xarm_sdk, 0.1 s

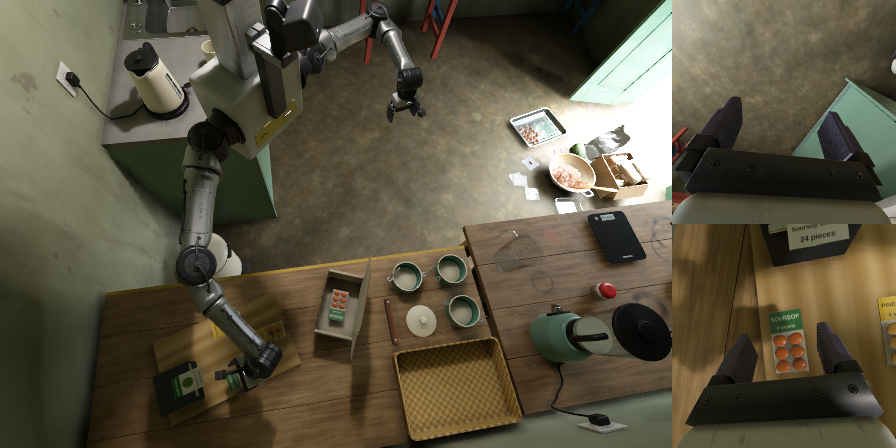R 512 -701 81, -29 -58 -76, -89 45 0, 74. L 375 424 167, 6 -1 -100, -53 -85 -2, 94. Base. Camera 679 -490 1192, -20 32 -93, 80 60 4
right.set_servo_cartesian([512.0, -701.4, 81.1, 179.8, -40.4, -116.5])
right.set_gripper_position(671)
left.set_servo_cartesian([374.9, 424.2, 167.2, -178.6, -3.2, -32.3])
left.set_gripper_position(850)
base.move(0.0, 0.0, 0.0)

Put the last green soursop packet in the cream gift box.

right.set_servo_cartesian([506.2, -711.0, 51.9, 179.8, -40.4, -116.5])
left.set_servo_cartesian([374.3, 424.5, 167.2, -178.6, -3.2, -32.3])
base.move(0.2, -0.1, 0.0)
